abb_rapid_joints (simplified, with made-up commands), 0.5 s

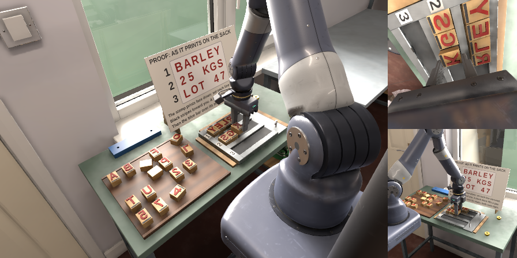R joints 27 49 101 0 30 -117, 417 -181 54, 0 0 -100, 100 1 0, 39. Torso joints 507. Base. Camera -56 364 621, 63 -46 -63, -64 -77 -8
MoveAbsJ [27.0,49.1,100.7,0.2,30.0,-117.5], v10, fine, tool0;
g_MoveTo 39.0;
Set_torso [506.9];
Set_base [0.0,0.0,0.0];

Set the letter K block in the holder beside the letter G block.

MoveAbsJ [26.8,51.8,100.3,0.2,27.5,-117.3], v40, fine, tool0;
g_MoveTo 29.0;
Set_base [0.0,-0.1,0.0];
